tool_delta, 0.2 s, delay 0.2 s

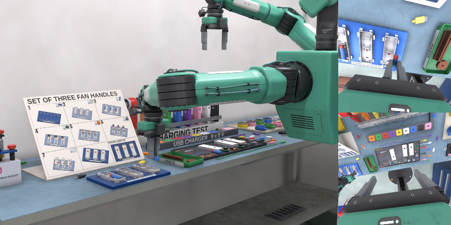R 188 20 1947, 0 100 0, 73 0 68, 110. L -53 388 1584, 1 100 0, 73 0 68, 13. Base. Camera 1255, 0 15 99, 100 0 0

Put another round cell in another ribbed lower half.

R500500500500500500500 L494421509501500500495 B500500500
